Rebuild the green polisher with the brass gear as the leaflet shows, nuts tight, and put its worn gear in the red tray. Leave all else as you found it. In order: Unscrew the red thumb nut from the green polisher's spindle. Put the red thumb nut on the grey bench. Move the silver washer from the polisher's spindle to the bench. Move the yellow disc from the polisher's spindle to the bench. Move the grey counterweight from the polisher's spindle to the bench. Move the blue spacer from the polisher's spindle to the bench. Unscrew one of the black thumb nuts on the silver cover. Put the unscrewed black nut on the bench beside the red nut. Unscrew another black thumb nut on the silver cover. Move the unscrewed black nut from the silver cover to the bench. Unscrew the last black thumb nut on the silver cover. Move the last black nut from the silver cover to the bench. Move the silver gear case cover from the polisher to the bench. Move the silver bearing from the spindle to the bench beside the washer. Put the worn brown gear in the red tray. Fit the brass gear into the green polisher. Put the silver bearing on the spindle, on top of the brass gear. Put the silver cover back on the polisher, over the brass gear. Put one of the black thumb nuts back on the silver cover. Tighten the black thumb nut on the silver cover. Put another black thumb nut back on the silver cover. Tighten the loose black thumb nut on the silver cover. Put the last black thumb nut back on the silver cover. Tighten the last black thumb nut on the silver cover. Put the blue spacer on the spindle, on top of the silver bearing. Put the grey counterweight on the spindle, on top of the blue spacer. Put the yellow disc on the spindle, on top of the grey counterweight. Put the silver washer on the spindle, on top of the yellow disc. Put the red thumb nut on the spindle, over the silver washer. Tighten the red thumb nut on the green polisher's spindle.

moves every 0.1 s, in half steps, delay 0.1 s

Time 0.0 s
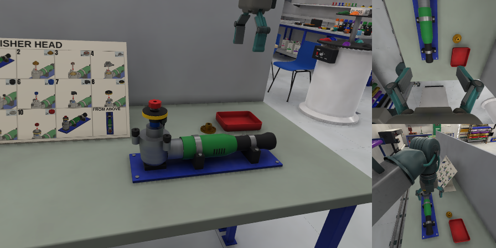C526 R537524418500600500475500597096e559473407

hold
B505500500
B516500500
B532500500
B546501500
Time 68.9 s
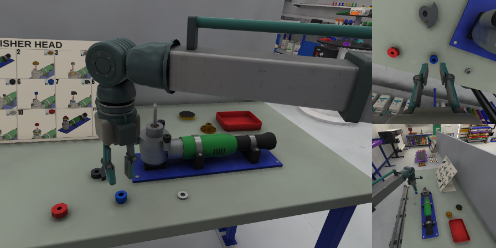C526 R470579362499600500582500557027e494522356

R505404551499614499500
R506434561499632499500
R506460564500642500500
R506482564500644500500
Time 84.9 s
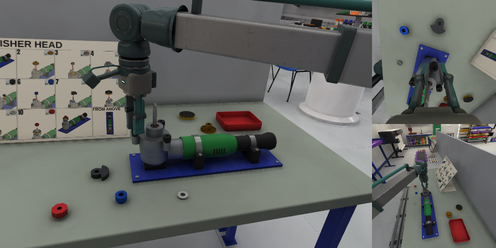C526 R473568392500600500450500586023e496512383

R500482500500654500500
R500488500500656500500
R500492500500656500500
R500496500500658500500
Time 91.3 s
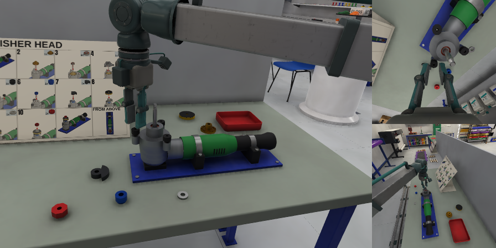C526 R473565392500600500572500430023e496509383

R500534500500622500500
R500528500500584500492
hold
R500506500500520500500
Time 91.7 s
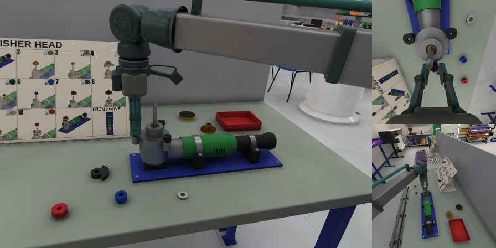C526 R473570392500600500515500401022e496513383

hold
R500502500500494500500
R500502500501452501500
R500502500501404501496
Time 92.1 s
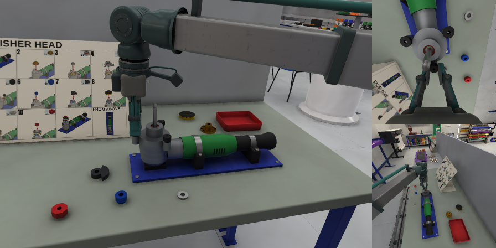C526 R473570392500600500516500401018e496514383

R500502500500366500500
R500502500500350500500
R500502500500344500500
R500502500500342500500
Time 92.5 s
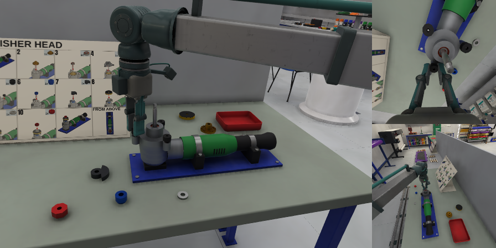C526 R473570392500600500572500431018e496514383

R500502500500342500500
R500502500500342500500
R500502500500342500500
R500502500500342500500
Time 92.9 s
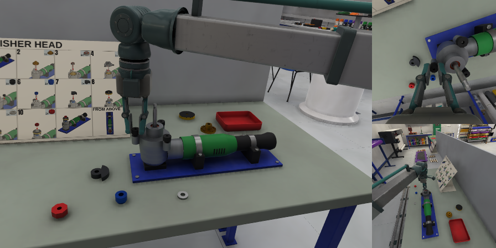C526 R473570392500600500599500510018e496514383

R500500500500340500500
R500500500500340500500
R500500500500340500500
R500502500501342501500
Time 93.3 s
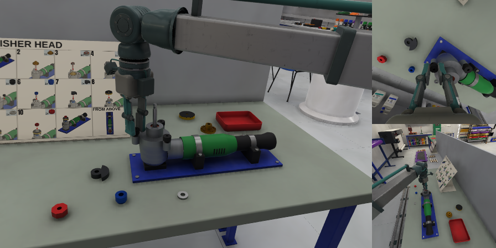C526 R473570392500600500556501583018e496513383

R500500500501342501500
R500500500501342501500
R500500500501340499500
R500502500501348499500
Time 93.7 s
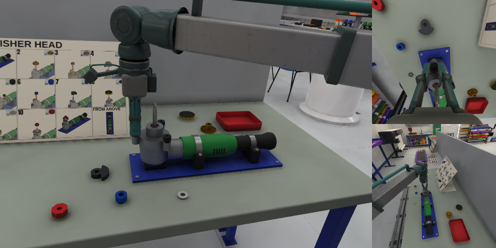C526 R473570392500600500474500596018e496513383

R500502500500384500500
R500502500500428500510
R500502500500466500505
hold
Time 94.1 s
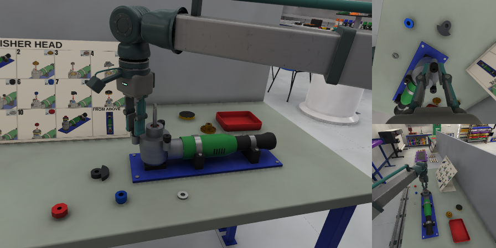C526 R473570392500600500422500563025e496514383

hold
R500498500
hold
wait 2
R500492500500548500500
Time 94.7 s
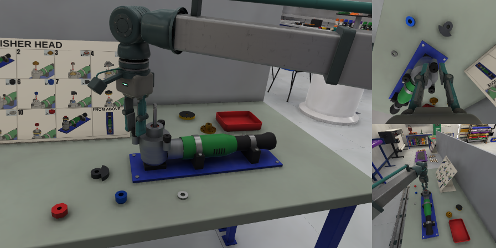C526 R473570392500600500421500561023e496513383

R500486500500594500500
R500478500500634500500
R500478500500648500500
R500478500500652500500
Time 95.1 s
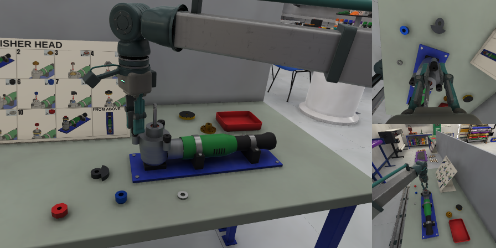C526 R473568392500600500459500591023e496511383

R500482500500654500500
R500486500500656500500
R500492500500658500500
R500498500500660500500
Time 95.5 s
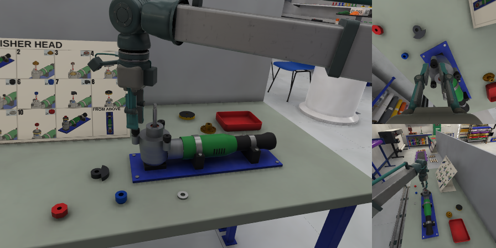C526 R473565392500600500531500595023e496509383

R500500500500660500500
R500500500500660500500
R500500500500660500500
R500500500500662500500
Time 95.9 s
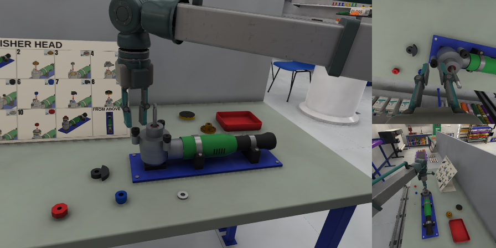C526 R473565392500600500596500527023e496509383

R500500500500662500500
R500500500500662500500
R500502500500660500500
R500516500500660500500
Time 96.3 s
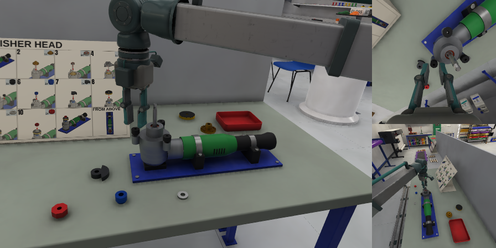C526 R473565392500600500588500452023e496509383

R500530500500656500500
R500534500500624500500
R500526500500584500500
R500516500501544501500
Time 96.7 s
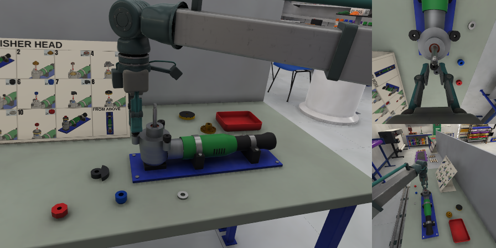C526 R473568392500600500523500403023e496512383

R500506500501518501492
hold
hold
R500500500500500500500
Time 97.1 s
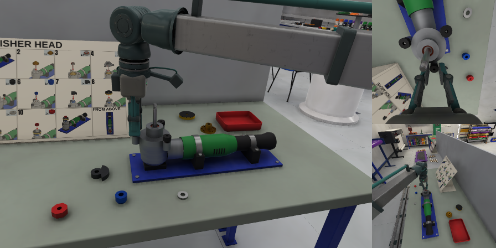C526 R473570392500600500505500400018e496514382

hold
R500500500500500500496
hold
hold
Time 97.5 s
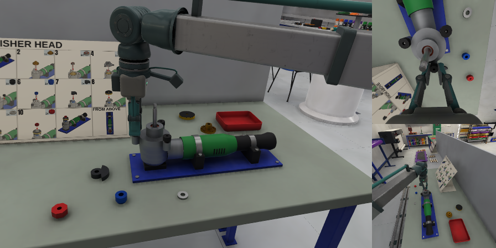C526 R473570392500600500505500400018e496514382

R500500500500452500500
R500500500500404500500
R500500500500364500500
R500500500500348500500
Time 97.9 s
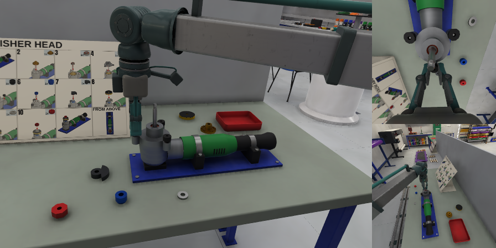C526 R473570392500600500533500406018e496514382

R500500500500344500500
R500498500500342500500
R500498500500342500500
R500498500500342500500
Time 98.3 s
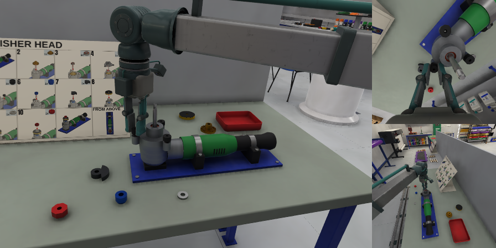C526 R473570392500600500596500472018e496513383

R500498500500342500500
R500498500500342500500
R500498500500342500500
R500498500501342501500
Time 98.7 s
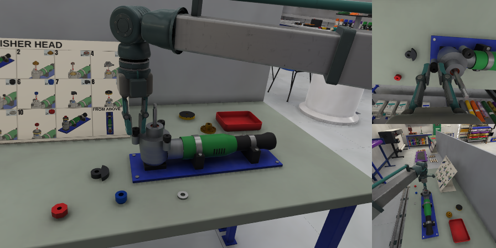C526 R473570392500600500589500546018e496513383

R500498500501340501500
R500498500501340501500
R500498500500340500500
R500498500500342500500
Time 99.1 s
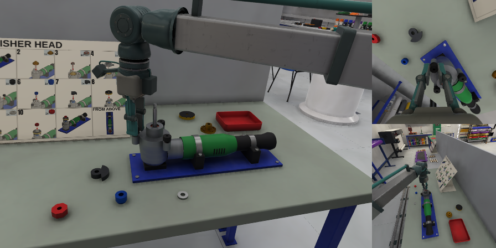C526 R473570392500600500522500598018e496513383

R500498500500342500500
R500498500501342501500
R500496500501342501500
R500496500501342501500
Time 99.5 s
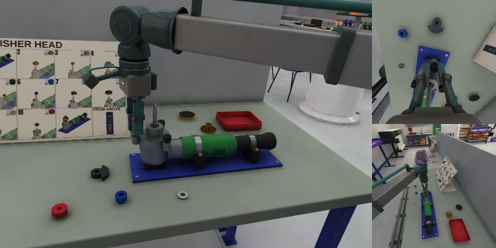C526 R473570392500600500440500580018e496513383

R500496500501342501500
R500496500501342501500
R500496500500342500500
R500496500500342500500
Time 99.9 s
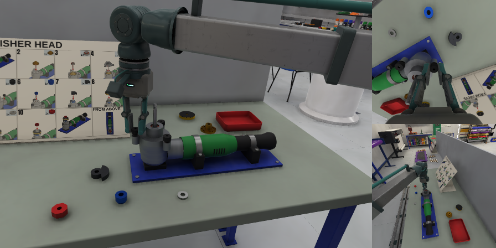C526 R473570392500600500400500506018e496513383

R500496500500340500500
R500496500501348501500
R500496500501388501500
hold
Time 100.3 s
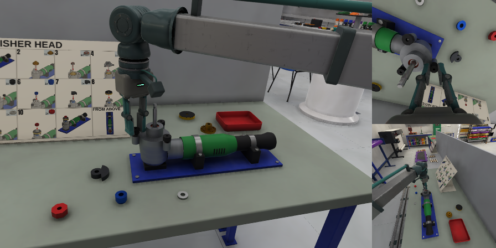C526 R473569392500600500429500429018e496513383

R500500500500474500500
R500502500
hold
hold
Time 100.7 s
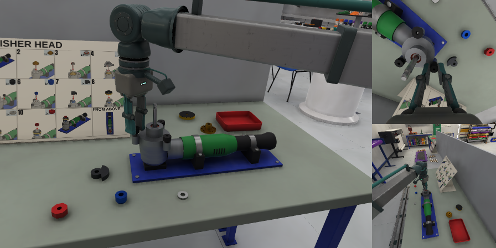C526 R473569392500600500444500417018e496513383

hold
R500480500
R500460500500502500500
R499442496500510500500
R495438489500526500500
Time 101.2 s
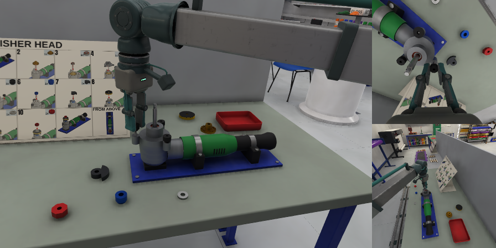C526 R473566392500600500443500418018e496511383

R482450473500560500500
R471470456500594500500
R464488443499622499500
R459496437500636500500
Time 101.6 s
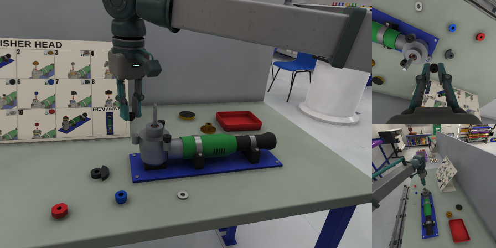C526 R469558386500600500414500449018e493503377

R457498436500644500500
R457500433500646500500
R457506433499648501500
R457514433499646501500
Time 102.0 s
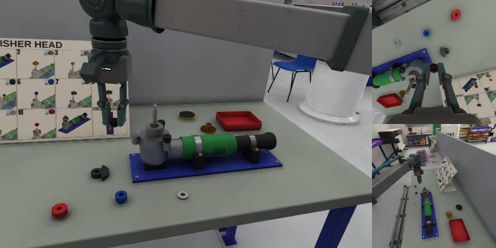C526 R463558377500600500401500515018e488503371

R456536434499646501500
R459560437500640500500
R464592446499620499500
R474616459500594500500
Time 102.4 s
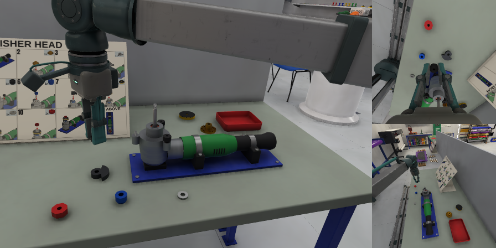C526 R456566366500600500447500585018e480510359

R483626474499560501500
R490626484499534501500
R496608493500516500500
R499586499
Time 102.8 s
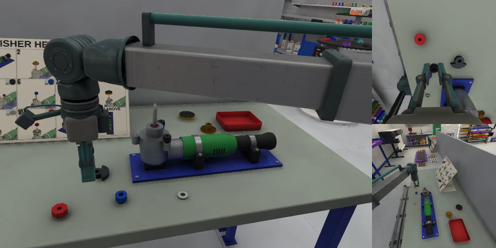C526 R454584362500600500471500596018e478524357

R500564500500502500500
R500544500
R500528500
hold
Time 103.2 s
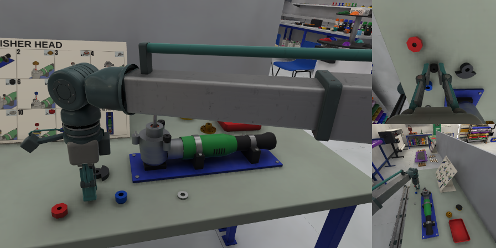C526 R453594362500600500473500596018e478535356

hold
hold
R500502500500500500512
hold
hold
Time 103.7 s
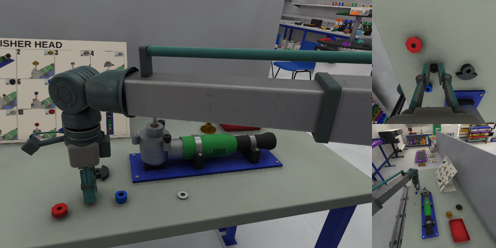C526 R453595362500600500473500596019e478536356

hold
hold
hold
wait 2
R500476500
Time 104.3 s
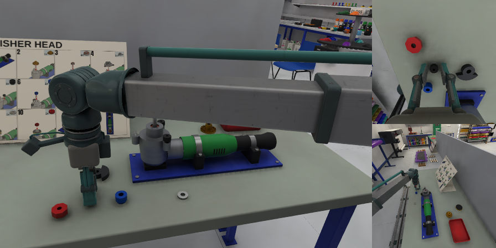C526 R453595362500600500473500596030e478536356

R500448500500500500497
R500410500
R503382500500502500500
R503366503500504500500
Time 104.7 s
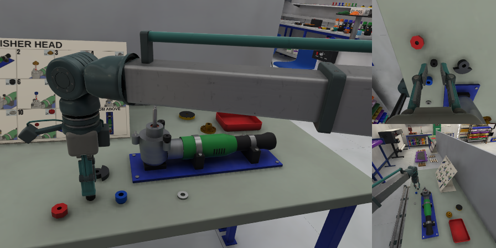C526 R453586362500600500473500596028e478530356

R508358509500512500500
R515360521500526500500
R526366536500546500500
R543380556500572500500
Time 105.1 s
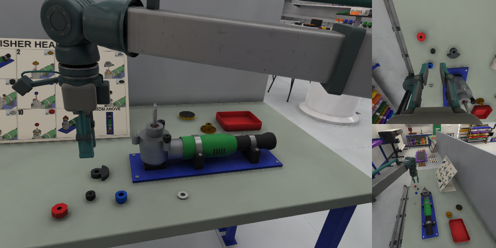C526 R455564364499600500481500598027e479511357

R558398575499596499500
R572426592499620499500
R579450605499634499500
R584472610500644500500
